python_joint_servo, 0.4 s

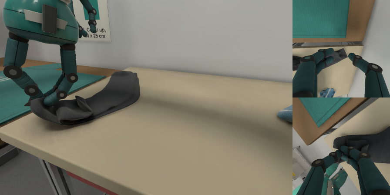R joints 117 -5 -71 62 97 -83 120, 323 278 851, -23 14 -96, 83 -48 -27, 0, tips 0 -7 147, 12 6 147, -12 6 147. L joints 105 90 -73 88 -75 78 21, 571 389 949, 19 -15 -97, 98 -1 20, 36, tips 0 27 146, 12 -26 146, -12 -26 146. Torso joints 395. Base. Head 22 26. Camera 182 34 952, 84 33 -43, 37 -93 0
right.servo_j([2.039, -0.085, -1.244, 1.078, 1.692, -1.448, 2.095])
right.gripper.move(0.000)
right.move_thumb(0.000, -0.007, 0.147)
right.move_index(0.012, 0.006, 0.147)
right.move_middle(-0.012, 0.006, 0.147)
left.servo_j([1.824, 1.575, -1.274, 1.530, -1.303, 1.367, 0.362])
left.gripper.move(0.036)
left.move_thumb(0.000, 0.027, 0.146)
left.move_index(0.012, -0.026, 0.146)
left.move_middle(-0.012, -0.026, 0.146)
torso.move(0.395)
base.move(0.000, 0.000, 0.000)
head.move(0.381, 0.449)

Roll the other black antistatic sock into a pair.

right.servo_j([1.916, -0.019, -1.129, 0.978, 1.815, -1.480, 1.859])
right.move_thumb(0.000, 0.009, 0.139)
right.move_index(0.012, -0.005, 0.142)
right.move_middle(-0.012, -0.004, 0.142)
left.gripper.move(0.037)
left.move_thumb(0.000, 0.028, 0.145)
left.move_index(0.012, -0.027, 0.147)
